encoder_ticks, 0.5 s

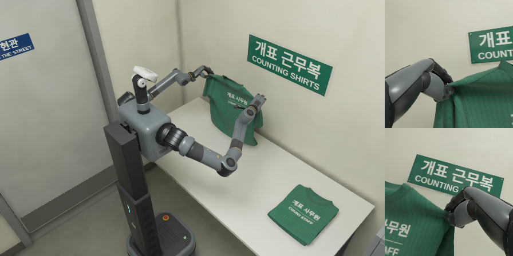R joints 31 53 -31 97 -2 -20 83, 737 -209 485, 68 40 -61, 69 -10 71, 0, tips 16 45 121, 24 56 125, 6 56 125, -13 50 121. L joints 27 40 -5 94 -150 28 -135, 737 209 489, 73 -43 -54, -68 -32 -66, 0, tips 18 -40 122, 24 -56 125, 6 -55 125, -13 -49 121. Torso joints 841. Base. Camera -599 -1172 1668, 48 58 -65, 75 -66 -4
2398,2652,1694,3154,2023,1818,2994,0,16,45,121,24,56,125,6,56,125,-13,50,121,2351,2505,1996,3121,340,2365,515,0,18,-40,122,24,-56,125,6,-55,125,-13,-49,121,841,0,0,2048

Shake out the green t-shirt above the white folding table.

2258,2697,1715,3272,2002,1804,3014,0,21,66,111,23,39,117,6,48,120,-13,51,121,2217,2578,1987,3224,410,2349,511,0,21,-64,111,22,-38,117,6,-45,120,-13,-49,121,841,0,0,2048
